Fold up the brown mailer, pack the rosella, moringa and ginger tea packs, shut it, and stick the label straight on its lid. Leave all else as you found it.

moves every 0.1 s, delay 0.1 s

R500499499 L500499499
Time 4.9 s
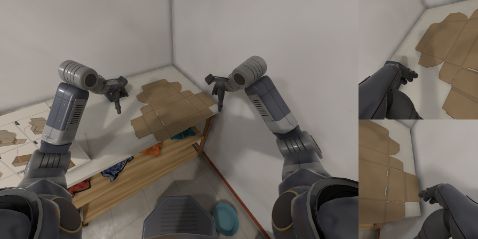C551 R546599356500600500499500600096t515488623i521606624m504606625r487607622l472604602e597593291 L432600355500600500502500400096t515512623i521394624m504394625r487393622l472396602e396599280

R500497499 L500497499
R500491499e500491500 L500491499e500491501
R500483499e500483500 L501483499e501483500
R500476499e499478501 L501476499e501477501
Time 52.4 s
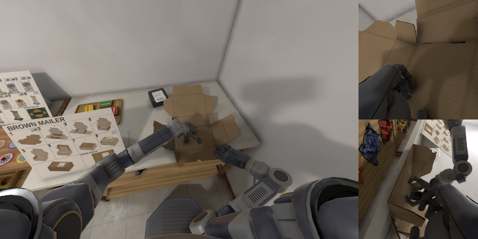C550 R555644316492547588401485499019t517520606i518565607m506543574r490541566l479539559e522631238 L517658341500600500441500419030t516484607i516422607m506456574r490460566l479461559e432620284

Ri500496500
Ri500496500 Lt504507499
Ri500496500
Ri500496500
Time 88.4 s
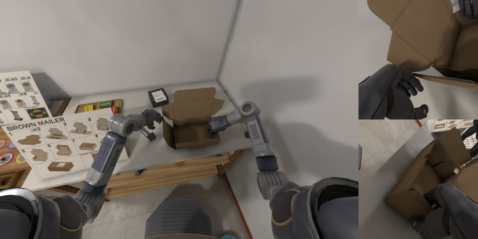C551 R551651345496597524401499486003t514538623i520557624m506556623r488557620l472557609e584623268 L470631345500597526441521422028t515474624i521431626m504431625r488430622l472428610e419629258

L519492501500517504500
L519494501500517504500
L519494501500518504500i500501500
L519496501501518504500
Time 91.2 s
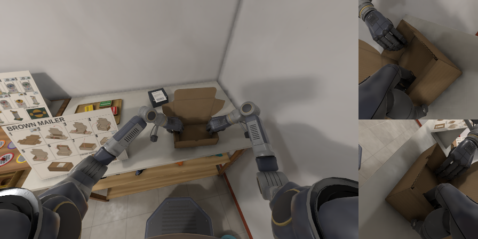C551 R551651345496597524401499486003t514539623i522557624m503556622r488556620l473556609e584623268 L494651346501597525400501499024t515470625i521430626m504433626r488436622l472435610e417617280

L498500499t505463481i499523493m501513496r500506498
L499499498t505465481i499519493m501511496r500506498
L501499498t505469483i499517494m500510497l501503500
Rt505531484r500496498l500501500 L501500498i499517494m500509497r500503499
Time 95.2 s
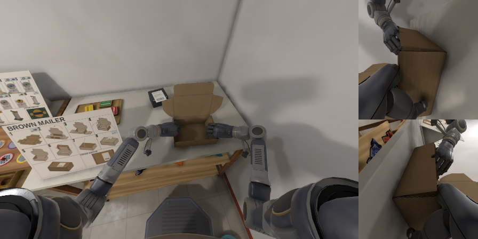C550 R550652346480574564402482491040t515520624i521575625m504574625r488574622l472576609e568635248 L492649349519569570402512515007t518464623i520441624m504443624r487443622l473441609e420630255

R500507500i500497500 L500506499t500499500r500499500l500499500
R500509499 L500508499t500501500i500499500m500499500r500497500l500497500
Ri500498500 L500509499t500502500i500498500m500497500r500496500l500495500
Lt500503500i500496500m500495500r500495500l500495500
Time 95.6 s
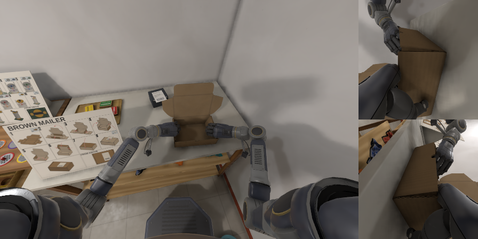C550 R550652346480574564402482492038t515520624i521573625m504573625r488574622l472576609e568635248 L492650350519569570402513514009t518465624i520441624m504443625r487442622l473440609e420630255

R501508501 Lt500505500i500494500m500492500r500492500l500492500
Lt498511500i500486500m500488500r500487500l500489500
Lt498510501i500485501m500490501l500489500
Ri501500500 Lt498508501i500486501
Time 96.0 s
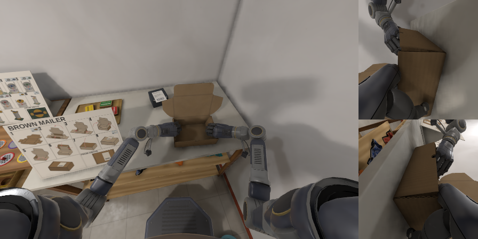C550 R550653346481575563402482492038t515520624i521572625m504573625r488574622l472576609e568635249 L492650350520569569402513515024t518472624i521433624m504433625r487433622l473431609e420630256

Lt498504500i501491500m500497500
R501503502502498500500 L500505498502500501500
R500491503499494498500 L502498490497496500500i501499500
R499478503496493497500 L505491483493492500500i500502500
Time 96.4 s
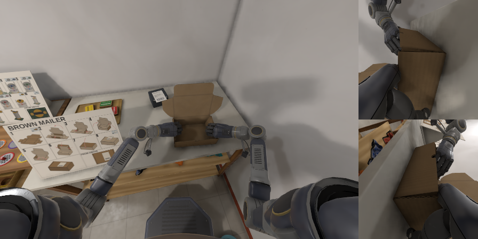C550 R550653346481575563402482492038t515520624i521573625m504573625r488574622l472576609e569634249 L492650350520570569402514515041t516479624i521419625m504427625r487427622l473424609e420630256

R499471501491495495500 L505483483490491500500i500504500
R499472499487499493500i499499500 L503479486488492501500i500505500
R499476499485502493500 L501480492486495503500i500506500
R499479499485503492500t500501500 L499481498485497504500i500505500
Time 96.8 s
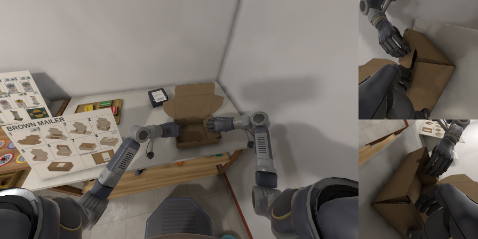C551 R550642346483585550402488487039t515519624i521573625m504573625r488574622l472576609e578629258 L493645342511581558401514500040t515480624i521422625m504427625r487427622l473424609e421631255

R500480499484503492500t500502500 L499481500484497504500
R503482500485502493500 L500481499484497504500
R512487501488502495500i500501500 L499481498484497504500
R518494501491501497500e513484513 L495484498486497504500
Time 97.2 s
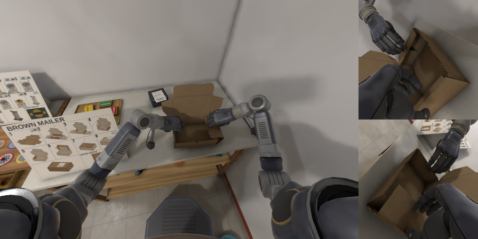C551 R551634345495596528400497493038t515520624i521572625m504573625r488574622l472576609e586621270 L493637340503593537401507492038t515480624i521426625m504427625r487427622l473424609e417622272

R514504500495500498500t500499500 L486491498490499502500
R507512500 L481499498494500500500
R501514499 L486508498497500500500
R500514499 L494513499
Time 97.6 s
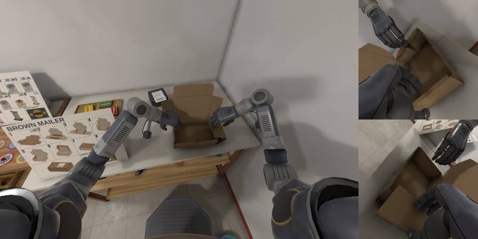C551 R556635345498598520400499494038t515520624i521573625m504573625r488574622l472576609e589618273 L488633339499598522401501489038t515480624i521426625m504427625r487427622l473424609e415617278

R501519500i501501501 L499514501
R502522501 L501513502
Ri502504502 L500517502i500501501
Ri502505502 L500519502
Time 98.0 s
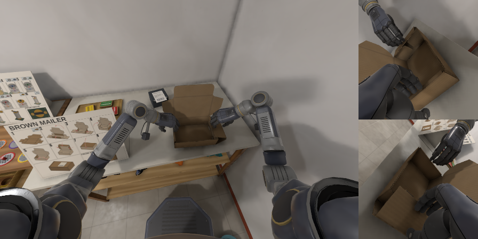C550 R557636347495598521400497494037t515520624i519570624m504573625r488574622l472576609e589619274 L487637341501598522401503490038t515480624i521427624m504427625r487427622l473424609e416619278

Ri502506503 L499519503
Ri503506503 Li501498502
Ri503507503 L498518503
R501519502i503508503
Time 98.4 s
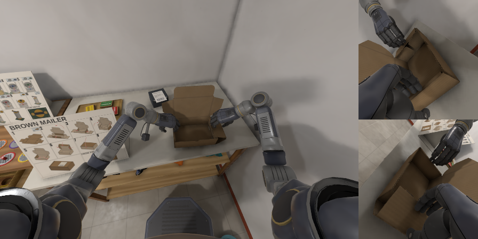C550 R557637347495598521400496494037t515520624i519570624m504573625r488574622l472576609e589619275 L487637341503597523401506490037t515480624i520429624m504427625r487427622l473424609e416620277

R501518502t500494500i505516503m500507500r500507500l500507500 Li502496503
R501514502t500485500i506527502m500515500r500515500l500515499
R500510501t500478500i507539498m500522500r500518501l500520496 Li503495503
R498507501t500477500i507545493m500524500r500524500l500519493 Li503493503
R496504500t500483499i507540491l500512495
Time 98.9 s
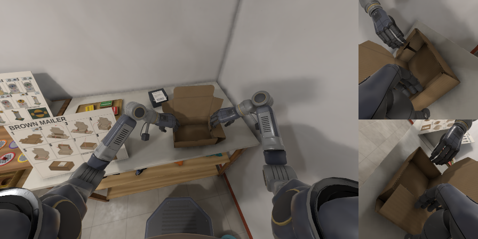C550 R557636347496598521400497494055t515510624i520576626m504584625r488585622l472588609e589618275 L487637341503597522401506490036t515480624i520431625m504427625r487427622l473424609e416620277

R496498501500500498500t500492499i504521492 Li502490503
R498492501i497495502 Li502489502
R499489501500500500500i494487506 Li502489502
R499489501500500502500i495488506 Li502489502
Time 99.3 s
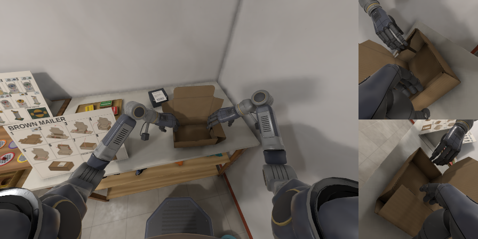C550 R557635346497598520400498494096t515490624i526617619m504604625r487605622l472603603e589618275 L487637340503597522401506490037t515480624i521430625m504427625r487427622l473424609e416620276

R500490501500500503500
R500491501500500503500 Li502489502
R499491501500501503500i500499500
R499492500500501504500
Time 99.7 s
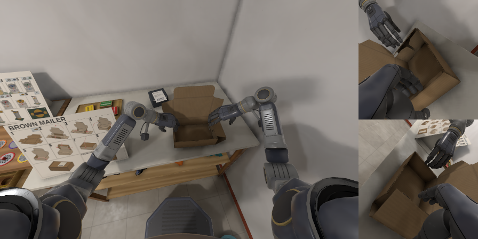C550 R556630346493598520400494494096t515490624i521603625m504604625r487605622l472603603e589617276 L487637340503597522401506490037t515480624i521429625m504427625r487427622l473424609e416620276

R499493500501501505500 Li502488502
R499494501501501505500
R499495501500501506500 Li501488502
R499495500500501506500 Li501489502
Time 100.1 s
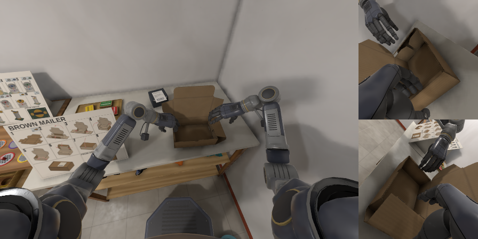C550 R556627346488597522401489496096t515490624i521600626m504605625r487605622l472603603e589617275 L487637340503598522401506490038t515480624i521427625m504427625r487427622l473424609e416620276

R499495500500500506500
R499495500500500506500
R499495501500501506500
R498495501501501506500
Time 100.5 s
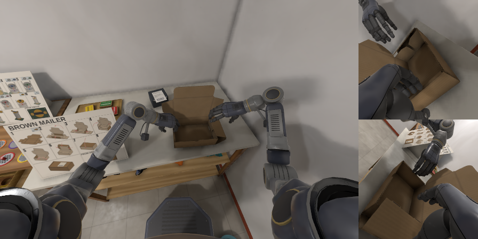C550 R555624345478595522402479496096t515490624i521600626m504605625r487605622l472603603e589618275 L487637340503597522401505490038t515480624i521427625m504427625r487427622l473424609e416620276

R499495500501501505500
R499496500500501505500
hold
hold
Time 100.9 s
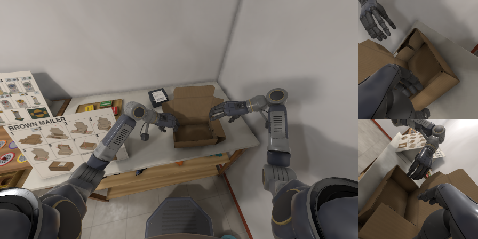C550 R554621345471593524404470498096t515490624i521600626m504605625r487605622l472603603e588619274 L487637340503597522401505490038t515480624i521427625m504427625r487427622l473424609e416620276

hold
Li502488501
R500501502
R500501503
Li502488502
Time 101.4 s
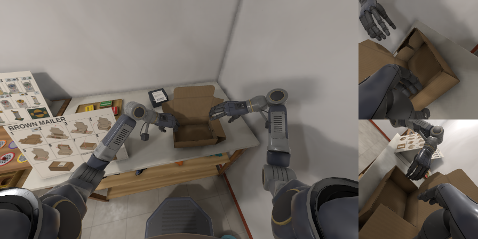C550 R554621345470593524405470498096t515490624i521600626m504605625r487605622l472603603e588619274 L487637340503597522401505490038t515480624i521426625m504426625r487427622l473424609e416620276

Li501494501m500500502
Li499508499m500498504
Li498510499m500495506
Li499508499m499490507
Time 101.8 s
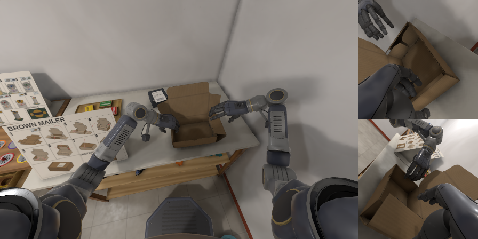C550 R554621345470593523405470498096t515490624i521600626m504605625r487605622l472603603e588619273 L487639340501597522401504490036t515480624i522421626m504437618r487427622l473424609e416620276

Lm499486509
Lm499483510
Lm499480510
L500508500m499478510
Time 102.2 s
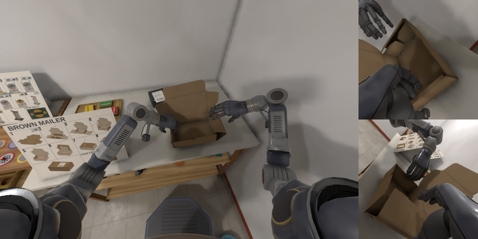C550 R554621345470593523405470498096t515490624i521600626m504605625r487605622l472603603e588619273 L487639340501597522401503490032t515480624i521426625m504439618r487427622l473424609e416620276

L500506500m500477510
L501505501m500477509
L500505501m500481507
L501503501i500502500
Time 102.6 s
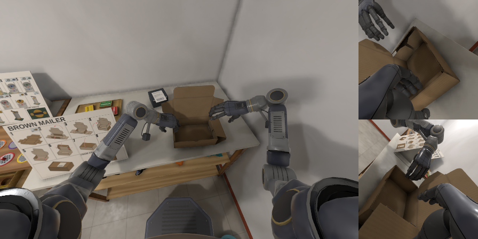C550 R554621345470593523405470498096t515490624i521600626m504605625r487605622l472603603e588619273 L487637340500598522401503490039t515480624i521425626m504427624r487427622l473424609e416620277

L502498500i500502500m500499500
L502492498m500512497
L502490497m500513496
L505488498m500508497
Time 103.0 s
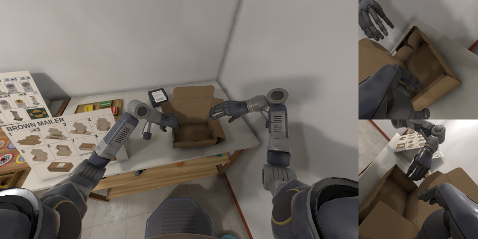C551 R554621345470593523405470498096t515490624i521600626m504605625r487605622l472603603e588619272 L488636339499598521401501490041t515480624i521427625m504421627r487427622l473424609e416619277

L510484500
L509487500
L504494500
hold
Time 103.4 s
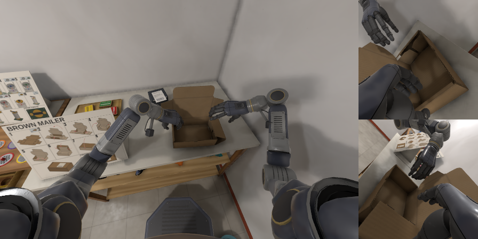C551 R554621345470593523405470498096t515490624i521600626m504605625r487605622l472603603e588619272 L491631339499598521401501490038t515480624i521427625m504426625r487426622l473424609e417616282

hold
hold
hold
R498507499 L499513499502499500500t500496500i500505500m500505500r500506500l500505500e498505493
R497514499 L498525499503499501500
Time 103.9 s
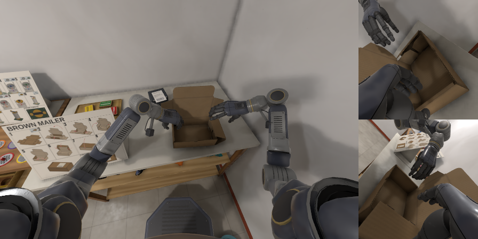C551 R554621345470593523405470498096t515490624i521600626m504605625r487605622l472603603e588619272 L492631340499598522401501489038t515480624i521427625m504426625r487427622l473424609e417616282

R496517499499501500500 L498530499t500496500i500506500m500505500r500506499l500505500
R497517499 L499531499501500500500t500496500i500506500m500505500r500506499l500505500
R497517499499500499500e499502495 L500531499i500506500m500505500r500506500l500505500
R497515499499500499500 L500528499t500496500i500506500m500505500l500505500
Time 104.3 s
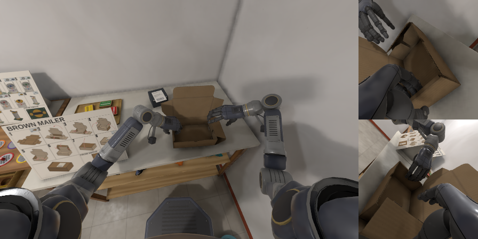C551 R553629345470593522405470499096t515490624i521600626m504605625r487605622l472603603e586622270 L491645340498597524401501489025t515475624i521435626m504433625r487435621l473431609e418621275

R498514499 L499517499t500496500i500506500m500505500r500505500l500505500
R499513499 Lt500496500i500506500m500505500r500505500l500505500
R500512499 L500500499t500496500i500506500m500505500r500506500l500505500
R500511499 Lt500496500i500506499m500505500r500505500l500505500
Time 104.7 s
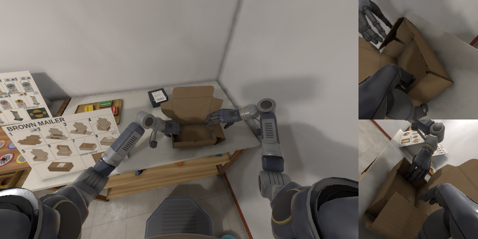C551 R552635345471593522404470499096t515490624i521600626m504605625r487605622l472603603e585623268 L491651340498597524401501489014t515470624i521442626m504440625r487441622l473438609e419623271

R499507499 Lt500496500i500507499m500505500r500506500l500505500
Lt500498500i500502500m500505500r500501500l500505500
Lt499500500m500505500l500505500
R500499499 L499500499t500491498i499505498m500501499r501503499l500507500
